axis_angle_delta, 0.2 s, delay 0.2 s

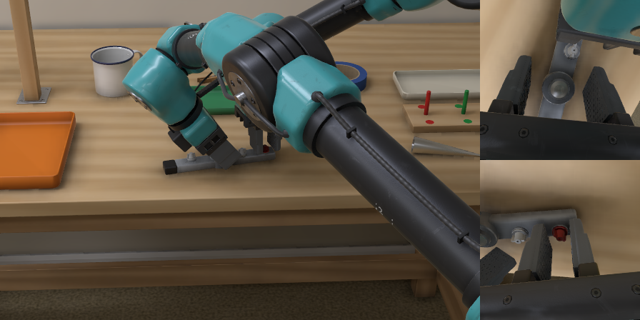R 750 -15 35, -1 0 -100, -28 -96 0, 22. L 785 54 30, -17 -59 -79, -96 27 0, 57. Camera -192 767 746, 68 -52 -52, -61 -79 0

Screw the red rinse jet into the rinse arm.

right position: -0.8 -2.0 4.8; gripper: 6.8
left position: 0.8 3.1 5.4; gripper: 9.4
